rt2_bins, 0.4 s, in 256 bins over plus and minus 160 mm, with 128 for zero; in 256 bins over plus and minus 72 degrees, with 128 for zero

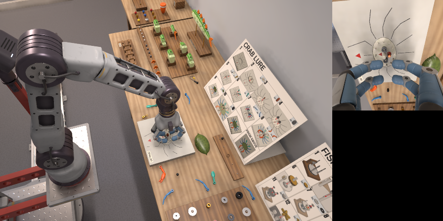R 739 -54 47, -1 -16 -99, 100 -5 0, 17, tips 18 -16 131, 18 17 130, -18 17 131, -18 -16 131. Camera 577 -514 929, 18 55 -82, 95 -30 1

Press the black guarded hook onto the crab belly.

0 159 173 129 128 128 75 221 128 128 128 128 128 128 128 128 128 128 128 128
